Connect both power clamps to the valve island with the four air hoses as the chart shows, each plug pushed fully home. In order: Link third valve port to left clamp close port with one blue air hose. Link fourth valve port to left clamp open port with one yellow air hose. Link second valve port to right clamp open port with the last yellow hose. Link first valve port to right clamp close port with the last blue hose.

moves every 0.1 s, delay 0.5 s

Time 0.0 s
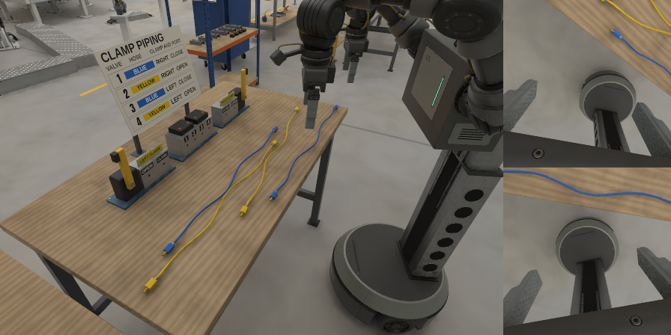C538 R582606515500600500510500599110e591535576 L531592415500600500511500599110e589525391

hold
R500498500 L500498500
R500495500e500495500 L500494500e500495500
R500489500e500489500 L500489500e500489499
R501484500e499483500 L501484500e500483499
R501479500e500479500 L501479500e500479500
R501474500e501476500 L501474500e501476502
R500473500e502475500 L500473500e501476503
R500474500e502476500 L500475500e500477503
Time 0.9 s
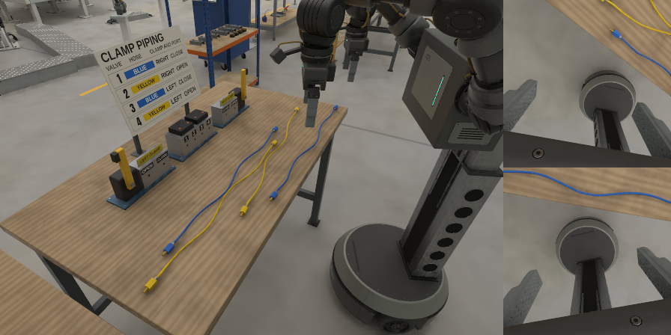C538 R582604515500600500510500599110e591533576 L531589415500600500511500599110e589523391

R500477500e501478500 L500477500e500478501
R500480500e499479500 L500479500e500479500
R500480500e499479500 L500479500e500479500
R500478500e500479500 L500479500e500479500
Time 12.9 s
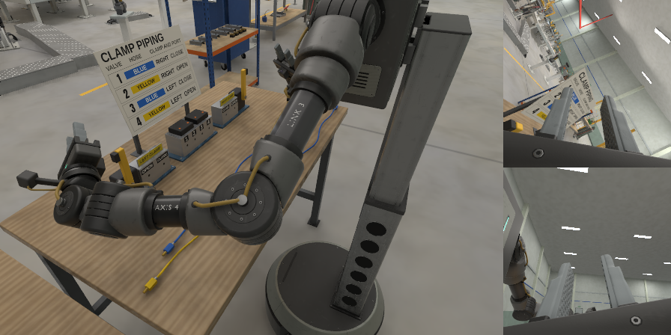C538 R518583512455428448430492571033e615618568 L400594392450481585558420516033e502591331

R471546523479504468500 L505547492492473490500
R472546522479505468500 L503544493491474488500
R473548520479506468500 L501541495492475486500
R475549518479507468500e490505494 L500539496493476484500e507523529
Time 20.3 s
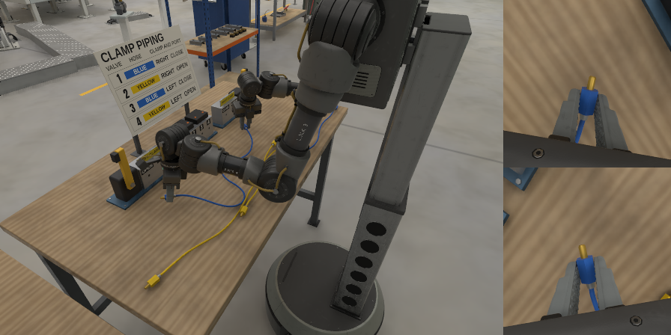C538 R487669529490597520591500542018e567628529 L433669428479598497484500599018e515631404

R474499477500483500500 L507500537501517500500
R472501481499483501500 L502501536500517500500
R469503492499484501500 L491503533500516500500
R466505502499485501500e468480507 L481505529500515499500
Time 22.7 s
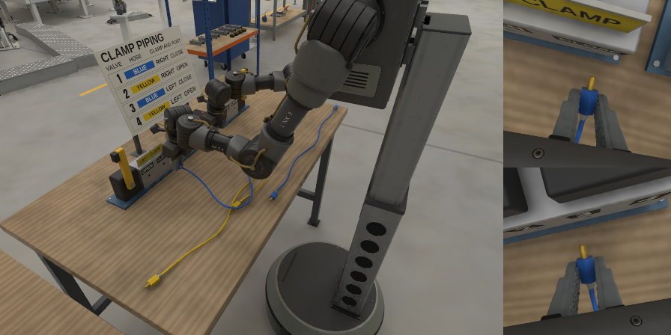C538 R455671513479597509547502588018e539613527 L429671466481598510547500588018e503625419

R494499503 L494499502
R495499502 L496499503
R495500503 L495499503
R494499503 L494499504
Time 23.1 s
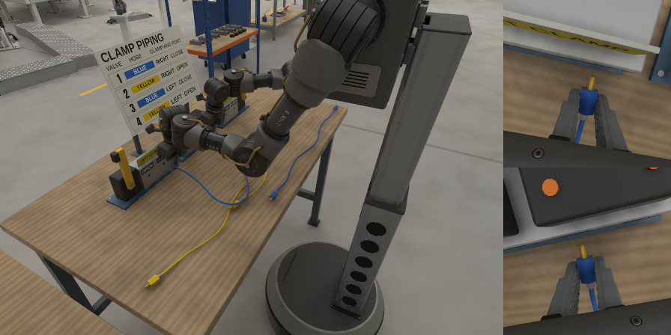C538 R452672518480598509547502588018e537612529 L424672466482598510548500588018e498623419

R495499503 L495499503
hold
R498500502500501500500
hold
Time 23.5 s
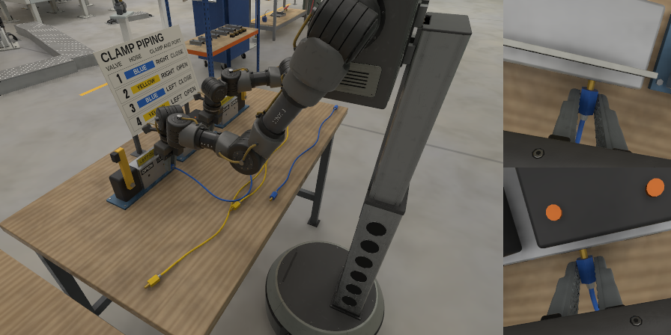C538 R450672519480597509547502588018e535609529 L422671467482598510548500588018e495621420

hold
R495500504 L494500503
R491500506 L490500505
R489501507 L488500506
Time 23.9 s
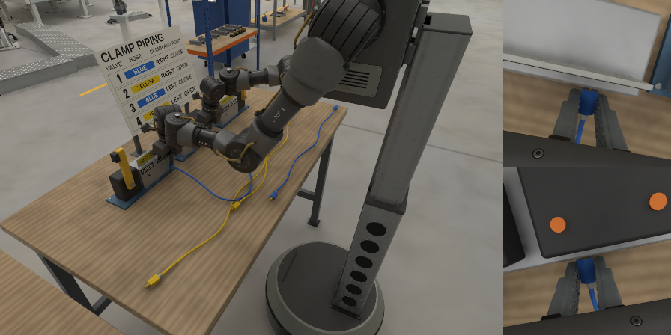C538 R449672519480598509547502588018e533608529 L421671467482598509548500588018e494621420

R488501508 L488500507
R488501507 L488500506
R491501506 L490500505
R496501504 L496500503
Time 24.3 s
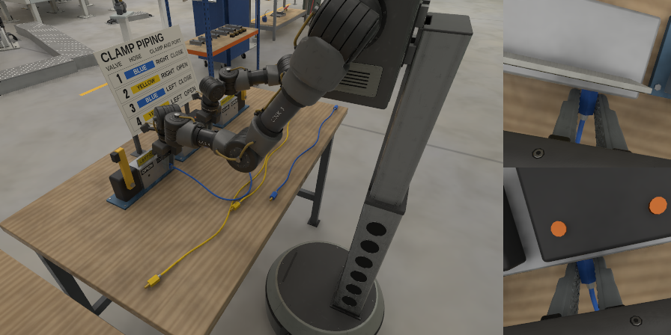C538 R448671520480598508547502588018e532607529 L420671468482598509548500588018e492620421

R499501501 L499500500
R502501500 L502500499
R503501499 L503500498
R503500499
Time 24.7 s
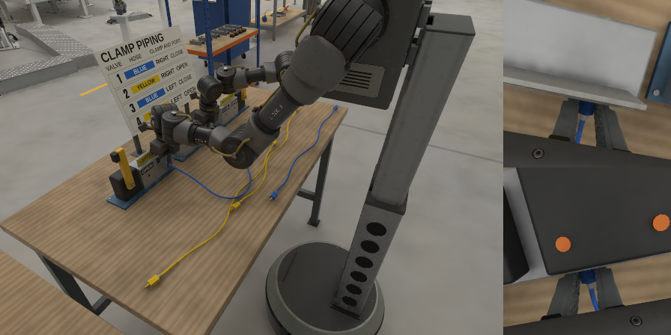C538 R447672520481598509548502588018e530605529 L419671468483598509548500588018e490618421

L503500499
hold
hold
R503500499500500499515 L503500499500500499515
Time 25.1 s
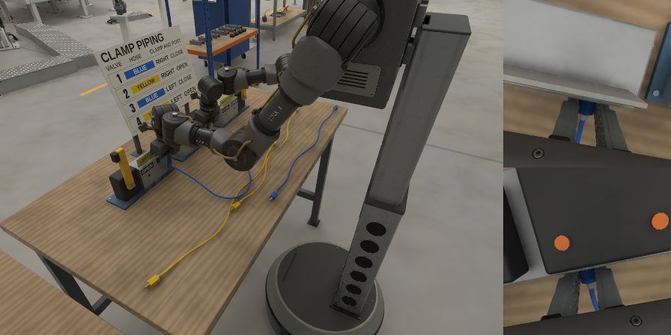C538 R447672520480598509548502588018e532607530 L419672468481598510548500588018e492620421

hold
hold
hold
R503496499500500501500 L503496499
R508489497501501502500 L507489497
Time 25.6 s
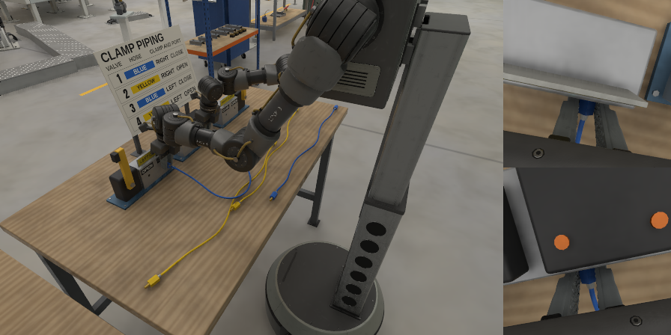C538 R447672520479597509548502588018e532607529 L419672468481598510548500588018e493620420

R519484494502503503500 L516484492500498500500
R532485491504507504500 L527484485500495500500
R543490491504511504500 L534489476499491500500
R547496491503514504500 L535496468499487500500
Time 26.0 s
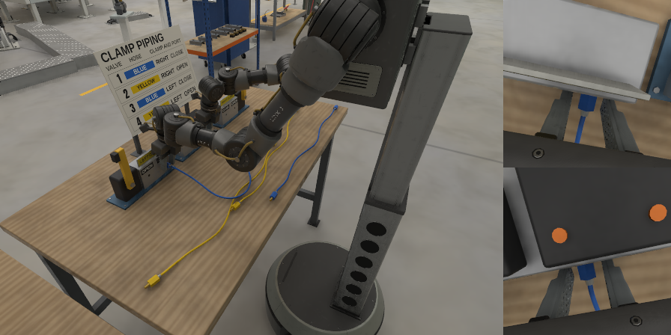C538 R448671520480598509548502588033e533608529 L420671468482598510548500588033e493620421

R544501494502517502500 L529501462500485500500
R537504497501519501500 L518504457500483500500
R532505500500519500500 L508505454499482499500
R529505502500519500500 L502505452499482499500
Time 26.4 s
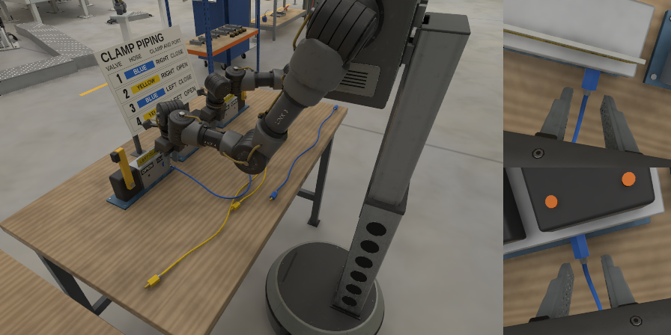C538 R457666517476596514553501584033e546618528 L428666464481598510544500590033e505626421

R526504502499519500500 L500504452500482500500
R525504502499519500500 L498504451500482500500
R524504502499519500500 L496504452500482500500
R524505503498519500500 L495504452499482500500
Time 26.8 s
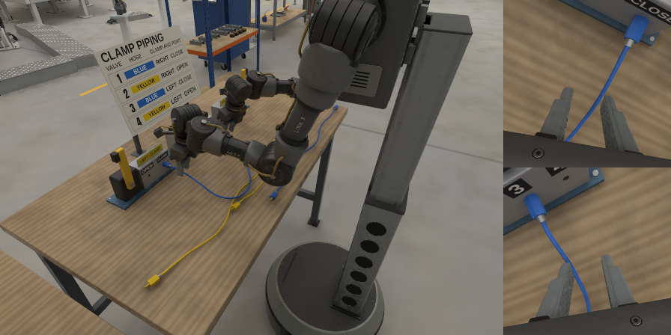C538 R473665516476595521570502571033e557624529 L438665450479598506526500597033e516630416

R523504504498519500500 L494504451499482500500
R523504503498519500500 L494504450499483500500
R524504503499519501500e516504499 L495504450500482500500
R524504503499518501500e517504499 L495504450500482501500
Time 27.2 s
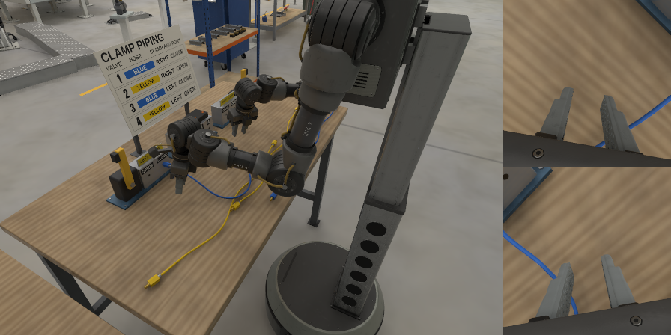C538 R484667516482595525587503550033e564627530 L438667430480598500500500600033e521632408

R524504503498518501500e517504501 L495504449499483501500
R525504503498519501500 L495504448499483500500
R526504503498519501500 L494503448500484500500
R526504503498519501500 L495503449500484500500
